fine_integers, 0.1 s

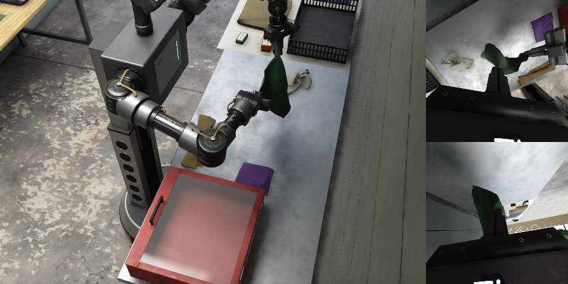R 477 106 226, -3 73 -69, -100 -4 0, 2. L 508 238 396, 14 -10 -99, -57 -82 0, 2. Base. Camera 798 -1168 1545, -25 59 -77, 93 36 -3
47695,10557,22629,-17765,17177,7676,194,50770,23816,39588,29363,-9235,2523,183,0,0,0

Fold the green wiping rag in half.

48179,7903,23828,-18669,18058,6556,322,50762,23492,38657,29272,-9462,2517,0,14,0,1
